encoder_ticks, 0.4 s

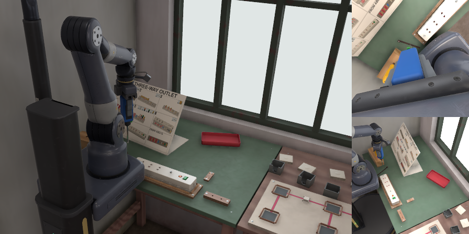R joints -14 -12 124 0 68 46, 250 49 254, 0 1 -100, -53 -85 -1, 42. Torso joints 576. Base. Camera -794 -747 882, 78 43 -45, 49 -87 3
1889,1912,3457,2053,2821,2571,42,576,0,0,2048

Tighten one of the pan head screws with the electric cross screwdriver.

2095,1874,3537,2048,2785,2508,33,576,0,0,2048
